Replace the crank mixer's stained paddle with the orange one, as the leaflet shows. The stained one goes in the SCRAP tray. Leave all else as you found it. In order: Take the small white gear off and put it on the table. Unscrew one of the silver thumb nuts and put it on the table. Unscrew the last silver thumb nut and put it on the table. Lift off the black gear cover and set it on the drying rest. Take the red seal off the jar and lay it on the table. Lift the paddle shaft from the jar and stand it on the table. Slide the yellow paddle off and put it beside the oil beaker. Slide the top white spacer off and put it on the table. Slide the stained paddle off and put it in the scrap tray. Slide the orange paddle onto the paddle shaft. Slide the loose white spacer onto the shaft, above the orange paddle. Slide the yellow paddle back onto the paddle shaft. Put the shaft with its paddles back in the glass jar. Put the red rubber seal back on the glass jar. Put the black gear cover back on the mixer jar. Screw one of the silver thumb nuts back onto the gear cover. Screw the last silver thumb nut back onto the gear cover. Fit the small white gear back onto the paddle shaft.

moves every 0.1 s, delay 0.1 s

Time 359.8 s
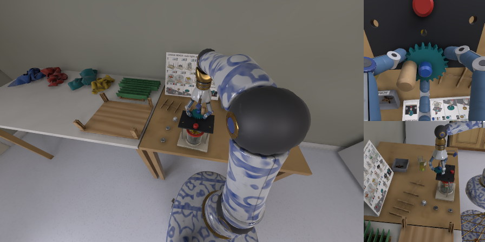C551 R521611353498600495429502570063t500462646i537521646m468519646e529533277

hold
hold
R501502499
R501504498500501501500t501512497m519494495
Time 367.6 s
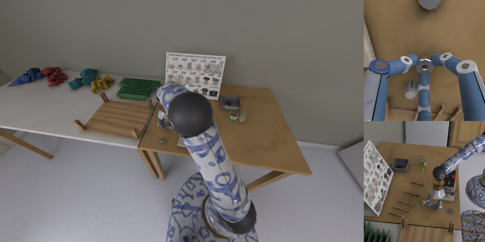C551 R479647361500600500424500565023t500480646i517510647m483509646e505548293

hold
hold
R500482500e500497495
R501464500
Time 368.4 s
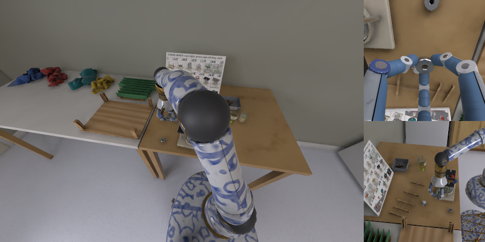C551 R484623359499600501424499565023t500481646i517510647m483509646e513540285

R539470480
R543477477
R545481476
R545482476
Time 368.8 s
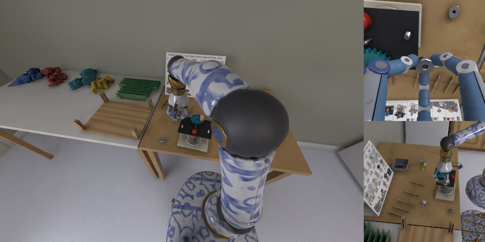C551 R501612350499600501424499565022t500481646i517510647m483509646e527533274

R545483476
R546484476
R547485476
R546489476
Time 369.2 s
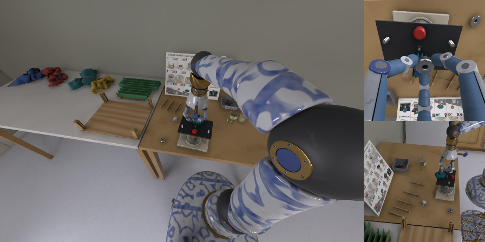C551 R520605339499600501424499565022t500481646i517510647m483509646e542530261

R539501480
R528512485e518501487
R515511492
hold
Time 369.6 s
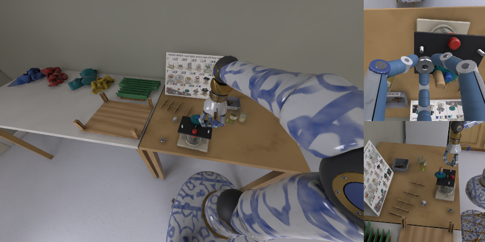C551 R533608333499600500424499565022t500481646i517510647m483509646e550530255

Rt500512494i482489490m517493491
R500500500t500510495i485491492m514495493
R500502500500500499500t500510496
R500508499
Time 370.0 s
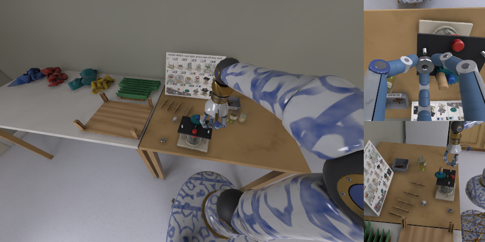C551 R533608333500600500424500565023t500481646i517510647m483510646e550530255

R500514499
R500515499
R500513500t500512494i483490490m516493492
R500511500t500513494i482489490m517493492
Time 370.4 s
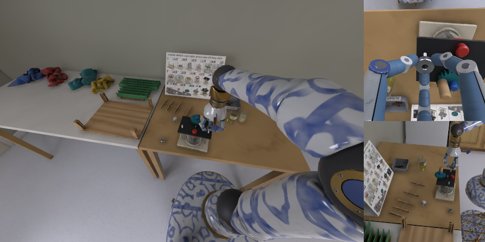C551 R533614332500600500424500565023t500480646i517510647m483510646e549530256

R500508500
R500504500
Rt500513494i481489489m518492491
Rt500515493i479488487m519491489
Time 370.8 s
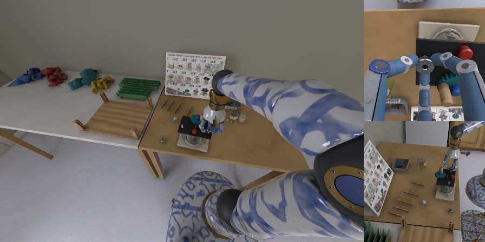C551 R533617332500600500424500565023t500481646i517510647m483510646e548530256

Rt500513494i481489489m517492491
R500501499
R500505499t500510496i484491492m514494494
R500509500t500511495i484490491m515494493
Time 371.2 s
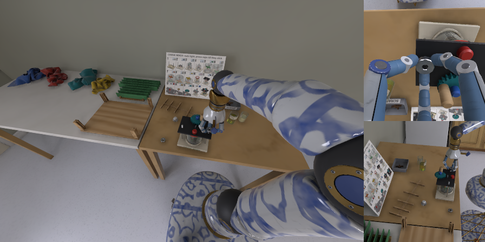C551 R533617332500600500424500565023t500481646i517510647m483510646e548530256

R500507500t500512494i482489489m517492491
Rt500514493i480488488m519491489
R500500499t500515493i479487488m520491489
hold
R500500499500504500500
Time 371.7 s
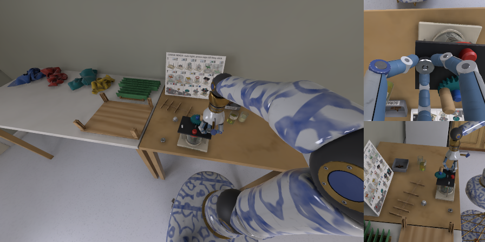C551 R533619333500600500424500565022t500481646i517510646m483510646e547530257

R500500499500522500500
R500500499500542500500
R500500499500552500500
R500500500500554500500
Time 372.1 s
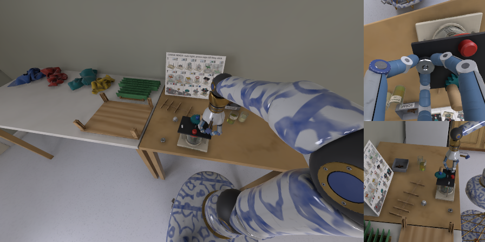C551 R533619332500600500457500590022t500481646i518509646m484511646e547530257

R500500500500554500500i478490487m518488489
R500500500500554501500
R500500500500554501500
R500500500500554500500i477491487m517487489
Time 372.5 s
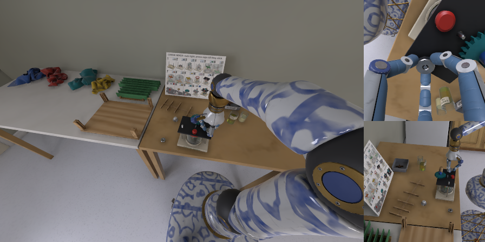C551 R533619332500600500535500594022t500481646i518509646m484511646e546530257

R501500500500554500500
R501500500500554500500
R501500500500554500500
R501500499500554500500
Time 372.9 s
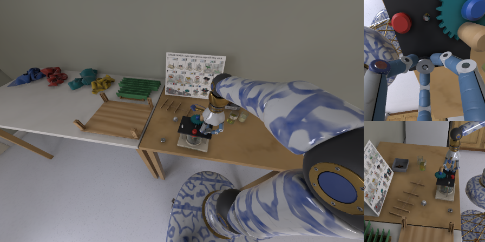C551 R533619333500600500592500540022t500481646i518509646m484510646e545530257

R501500499500554500500
R501500499499554500500
R501500499499554500500t501515493i477491488m518491490
R501500499500554500500
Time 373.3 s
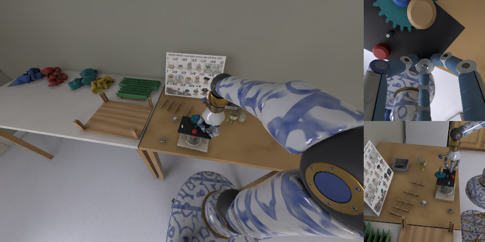C551 R533619333500600500592500462022t500481646i517510646m483508645e544530257

R501500499500554500500
R501500499500550500500t501512495i483492491m515494493
R501500498500531500500t500504499i494497498m505498498
R501500498500511500500t500499500i501500500m500501500
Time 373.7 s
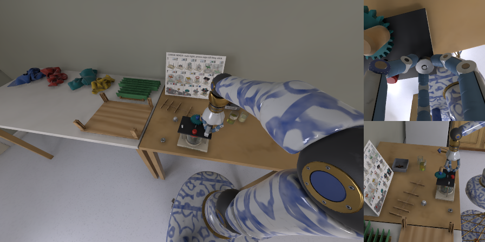C551 R533619333500600500543500410023t500480646i516510646m483508646e543530256

Ri501501500m499501500
R501500499499495500500t500499499i502502500m499501500
R501500499499477500500t500499500i502502500m498501500e504501501
R500500500500458500500t500497499i504503500m496503500
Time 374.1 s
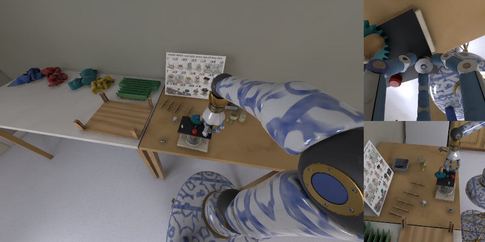C551 R533619332500600500545500411028t500477647i519511646m481509646e544530257

R500500500500448500500t500496499i504502500m496504500
R500500500500447500500t500497500i503502500m497503500
R500500500500447500500
R500500500501447500500
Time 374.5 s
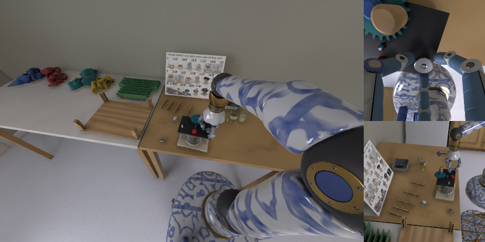C551 R533619332500600499594500465036t500473646i522513647m477513646e544530257

R500500500501448500500
R500500500500448500500m500501500
R500499500500447500500
R500499500500447500500
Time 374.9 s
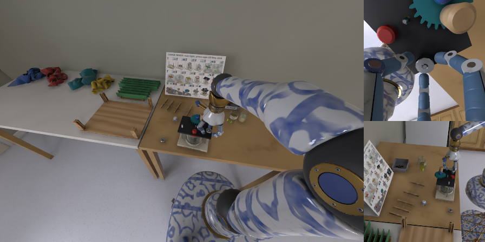C551 R533619332500600500591500541037t500473647i523514647m477513646e545530257

R500500500500447500500
R500500500500448500500
R500500500500448500500
R500500500500447500500e505500501
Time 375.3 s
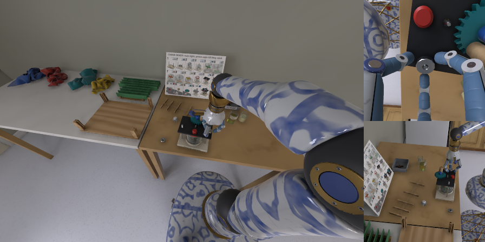C551 R533619332500600500535500594037t500473647i523514647m477514646e545530257

R500500500500447500500
R500500500500447500500
R500499500500448500500
R500499500500448500500
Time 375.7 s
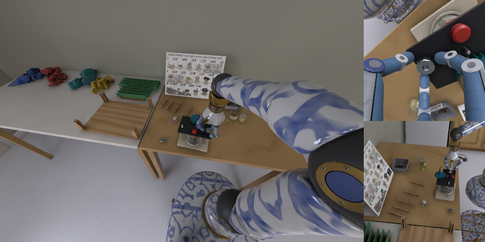C551 R533619332500600500458500591037t500473647i523514647m477514646e547530257

R500500500501447500500
R500500500501447499500
R501500500500448499500
R500500500500448500500
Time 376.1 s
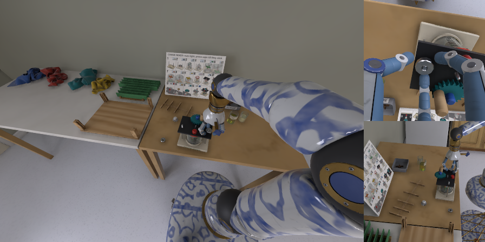C551 R533619332500600500406500535037t500473647i523514647m477514646e548530257

R500500500500447500500
R500499500500447500500e506500501
R500499500500447500500
R500500500500448500500
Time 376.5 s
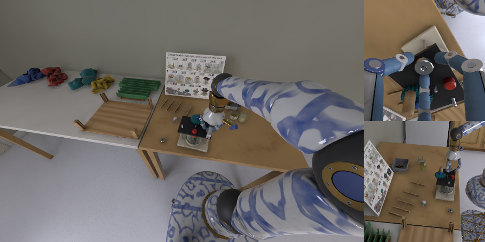C551 R533619332500600500409499459037t500473647i523514647m477514646e549530257

R500500500501448500500
R500500500501447500500
R500500500500447500500
R500500500500451499500e507501502
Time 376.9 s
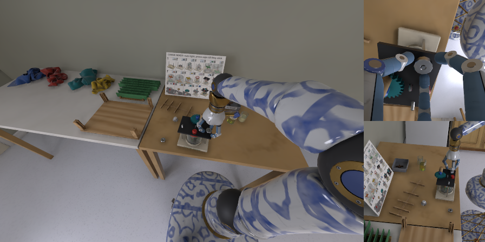C551 R533619332500600500465500406037t500473647i523514647m477514646e551530258

R500500500501469500500
hold
R500499500500499500500
Rt500503500i498498500m502499500
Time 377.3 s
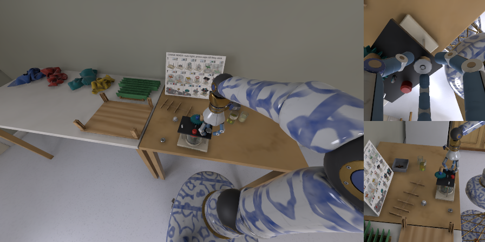C551 R533619332500600500501500400037t500473647i523514647m477514646e553531258

Rt500505500i496497500m506496500
Rt500505500m503498500
Rt500505500i496498500m504498500
Rt500501500i496498500m504498500
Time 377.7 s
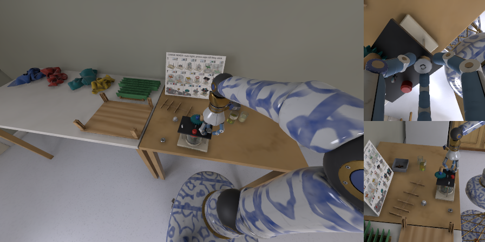C551 R533619332500600500501500400029t500477647i519511647m480511646e553531258

R500500500
Rt500505498i496498498m503498498
Rt500512495i489494494m510494494
Rt500517492i483490489m516490490
Rt500517492i482489489m518489490
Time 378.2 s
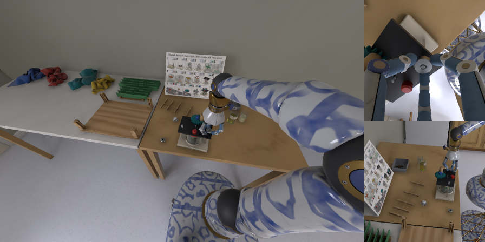C551 R533619332500600500501500400023t500480646i516510646m483510645e553531258

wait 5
R500498499
Ri484488490
hold
hold
R500499500500523500500
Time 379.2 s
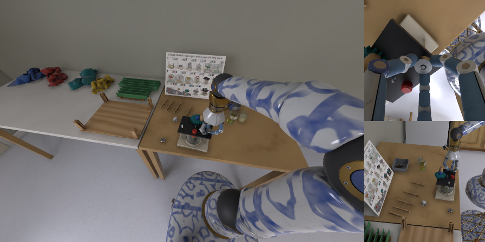C551 R533619332500600500501500400022t500479646i516509645m484510645e553531258

R500499500500546500500
R500499500500555500500m515488490
R501499500499555500500
R501499500499556500500
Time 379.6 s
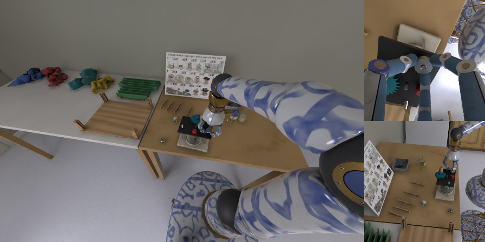C551 R533619332500600500441500419022t500480646i516509645m484510645e550530257

R501499499500556500500
R501499499500556500500
R501499499500556500500
R501499499500556500500m516486490
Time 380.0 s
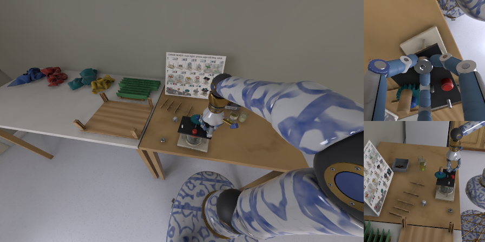C551 R533619332500600500401500489022t500480646i516510645m484511645e548530257

R502499499500556501500
R502499499499556501500
R502499499499556500500
R501499499499556500500
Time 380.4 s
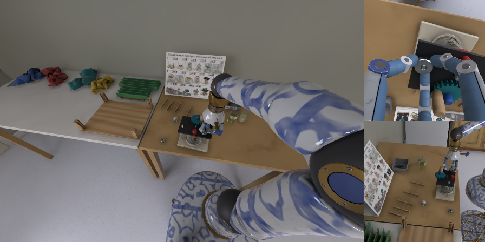C551 R533619333500600500425500566022t500481646i516510645m484511646e546530257

R501499498500556500500
R502499498500556500500
R502499498500556500500
R501499498500556501500
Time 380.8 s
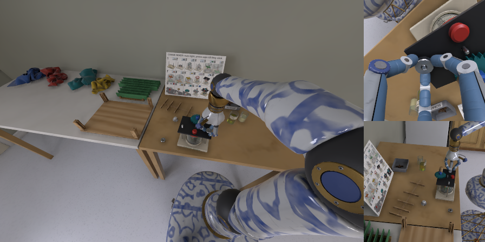C551 R533619333500600500498500600022t500481646i516510646m484511645e545530257

R501499498500556501500
R501499498499556500500i483487490m515484490e502500500
R501499498499556500500
R500499498500556500500
